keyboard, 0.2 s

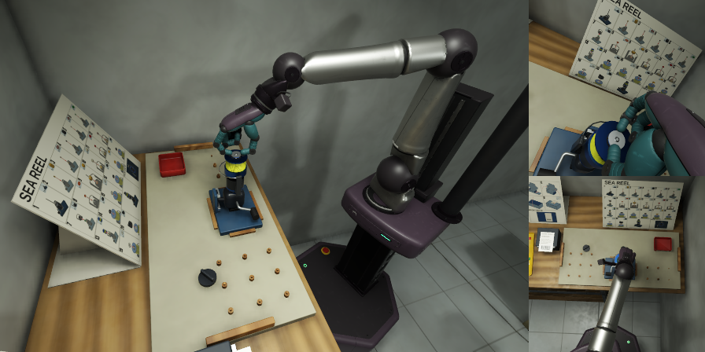R -34 411 558, 1 99 -12, -99 0 -10, 9, tips 18 29 106, 18 63 108, 6 44 66, -10 41 58, -22 41 53. Base. Camera 1484, 6 64 77, 100 -9 0

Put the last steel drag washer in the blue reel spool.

> f2 x3 thumb 0 -1 0 index 0 2 1
